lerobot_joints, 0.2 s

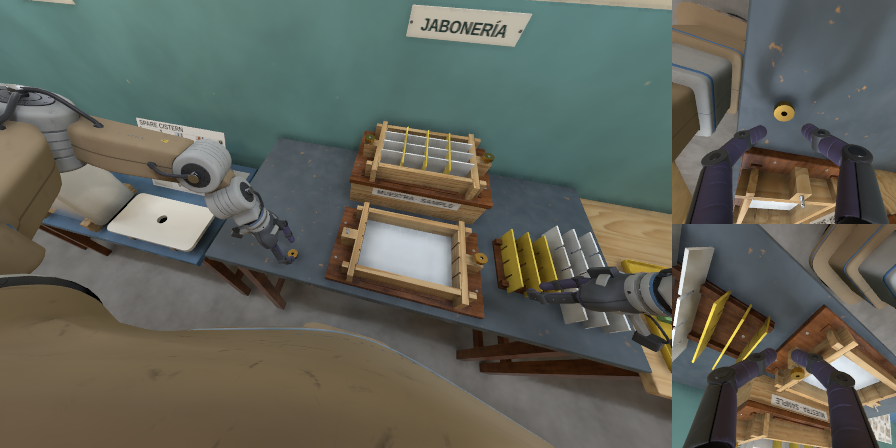R joints 66 79 -73 128 -67 -12 9, 330 -363 132, 28 19 -94, -58 82 0, 16, tips 0 -16 146, 0 16 147. L joints 83 47 -112 119 -49 -17 -6, 319 210 52, 11 -29 -95, 94 35 0, 40, tips 0 29 146, 0 -28 147. Torso joints 588. Base. Head 15 57. Camera 84 18 604, 52 14 -84, 26 -97 0
{"right_j1.pos": 65.6, "right_j2.pos": 79.0, "right_j3.pos": -72.9, "right_j4.pos": 127.6, "right_j5.pos": -67.2, "right_j6.pos": -12.0, "right_j7.pos": 9.0, "right_grip.pos": 13, "right_thumb_x.pos": 0.0, "right_thumb_y.pos": -16.5, "right_thumb_z.pos": 145.7, "right_index_x.pos": 0.0, "right_index_y.pos": 15.9, "right_index_z.pos": 146.8, "left_j1.pos": 82.6, "left_j2.pos": 47.4, "left_j3.pos": -112.4, "left_j4.pos": 119.5, "left_j5.pos": -48.5, "left_j6.pos": -17.4, "left_j7.pos": -6.0, "left_grip.pos": 32, "left_thumb_x.pos": 0.0, "left_thumb_y.pos": 28.7, "left_thumb_z.pos": 146.2, "left_index_x.pos": 0.0, "left_index_y.pos": -27.9, "left_index_z.pos": 147.0, "t1.pos": 587.8, "forward.pos": 0.0, "left.pos": 0.0, "turn_left.pos": 0.0, "pan.pos": 15.0, "tilt.pos": 57.0}

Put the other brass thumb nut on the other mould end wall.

{"right_j1.pos": 65.6, "right_j2.pos": 78.9, "right_j3.pos": -72.9, "right_j4.pos": 127.6, "right_j5.pos": -67.3, "right_j6.pos": -12.0, "right_j7.pos": 9.1, "right_grip.pos": 12, "right_thumb_x.pos": 0.0, "right_thumb_y.pos": -16.3, "right_thumb_z.pos": 145.8, "right_index_x.pos": 0.0, "right_index_y.pos": 15.6, "right_index_z.pos": 146.9, "left_j1.pos": 82.4, "left_j2.pos": 47.9, "left_j3.pos": -112.5, "left_j4.pos": 119.2, "left_j5.pos": -48.3, "left_j6.pos": -17.4, "left_j7.pos": -6.6, "left_grip.pos": 32, "left_thumb_x.pos": 0.0, "left_thumb_y.pos": 29.3, "left_thumb_z.pos": 146.2, "left_index_x.pos": 0.0, "left_index_y.pos": -27.8, "left_index_z.pos": 147.0, "t1.pos": 587.8, "forward.pos": 0.0, "left.pos": 0.0, "turn_left.pos": 0.0, "pan.pos": 15.0, "tilt.pos": 57.0}
